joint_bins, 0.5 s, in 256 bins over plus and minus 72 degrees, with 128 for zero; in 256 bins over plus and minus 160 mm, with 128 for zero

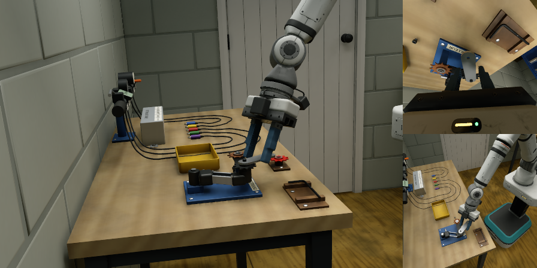R joints -3 36 106 34 13 -47, 685 60 77, 45 15 -88, -32 95 0, 38. Torso joints 489. Camera 1099 828 352, -35 -91 -25, -93 37 -7

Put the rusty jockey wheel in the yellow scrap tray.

129 125 127 122 133 158 139 128
